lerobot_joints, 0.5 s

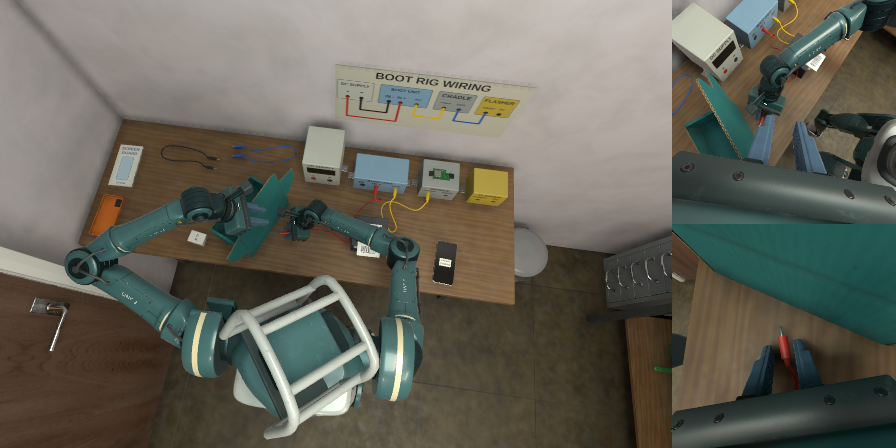R joints 65 6 -90 73 -92 55 -42, 427 133 16, -12 51 -85, 97 23 -1, 25. L joints 113 67 -84 127 -63 73 -4, 364 154 357, 21 -50 -84, -93 -38 -1, 24. Torso joints 456. Base. Camera 47 -77 1322, 31 3 -95, 12 -99 0
{"right_j1.pos": 65.2, "right_j2.pos": 5.9, "right_j3.pos": -90.4, "right_j4.pos": 73.0, "right_j5.pos": -91.9, "right_j6.pos": 55.4, "right_j7.pos": -42.1, "right_grip.pos": 22, "left_j1.pos": 113.4, "left_j2.pos": 67.0, "left_j3.pos": -83.7, "left_j4.pos": 126.6, "left_j5.pos": -63.4, "left_j6.pos": 73.2, "left_j7.pos": -4.2, "left_grip.pos": 22, "t1.pos": 456.3, "forward.pos": 0.0, "left.pos": 0.0, "turn_left.pos": 0.0}

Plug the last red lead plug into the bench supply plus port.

{"right_j1.pos": 65.0, "right_j2.pos": 5.8, "right_j3.pos": -90.5, "right_j4.pos": 72.9, "right_j5.pos": -91.9, "right_j6.pos": 55.4, "right_j7.pos": -42.1, "right_grip.pos": 0, "left_j1.pos": 113.4, "left_j2.pos": 67.0, "left_j3.pos": -83.7, "left_j4.pos": 126.5, "left_j5.pos": -63.4, "left_j6.pos": 73.2, "left_j7.pos": -4.2, "left_grip.pos": 22, "t1.pos": 456.1, "forward.pos": 0.0, "left.pos": 0.0, "turn_left.pos": 0.0}
